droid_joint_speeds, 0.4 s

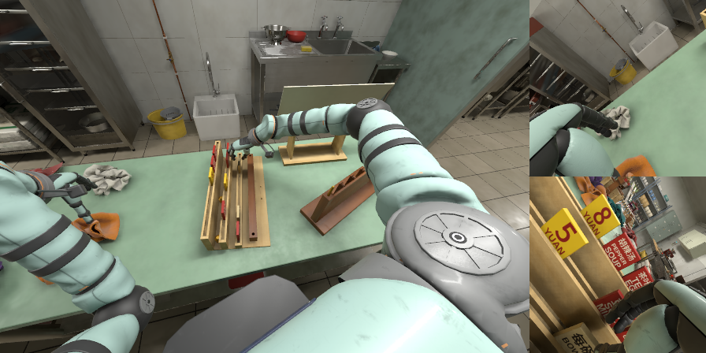R joints 78 58 -95 74 -44 27 98, 605 -213 99, 25 6 -97, 40 90 16, 22, tips 13 22 105, 20 57 106, 6 57 105. L joints 42 -9 15 122 55 -159 59, 484 199 238, 0 0 -100, -100 0 0, 81, tips 13 10 103, 18 -89 104, 3 -90 105. Torso joints 282. Base. Head -29 46. Camera 109 -40 605, 55 -33 -77, -48 -88 4

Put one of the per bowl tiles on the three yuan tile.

[-0.03, -0.04, 0.01, -0.05, 0.00, 0.00, -0.03, 0.75, 0.000, 0.005, 0.000, 0.000, -0.005, 0.000, 0.000, -0.004, 0.000, 0.00, 0.00, 0.00, -0.01, 0.00, 0.01, 0.00, 0.00, 0.000, 0.000, 0.000, 0.000, 0.000, 0.000, 0.000, 0.000, 0.000, 0.000, 0.000, 0.000, 0.000, 0.00, 0.00]
